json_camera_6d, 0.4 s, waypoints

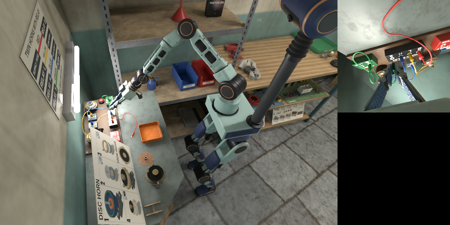R -348 -41 1235, -72 59 38, 28 74 -61, 11. Base. Camera 1017, 4 -65 -76
{"arm": {"position": [-0.348, -0.041, 1.235], "rotation": [0.637, 0.328, 0.697, 0.285, 0.740, -0.609], "gripper": 0.011}, "base": [0.000, 0.000, 0.000]}

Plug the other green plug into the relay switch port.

{"arm": {"position": [-0.348, -0.037, 1.241], "rotation": [0.642, 0.323, 0.695, 0.286, 0.741, -0.608], "gripper": 0.000}, "base": [0.000, 0.000, 0.000]}
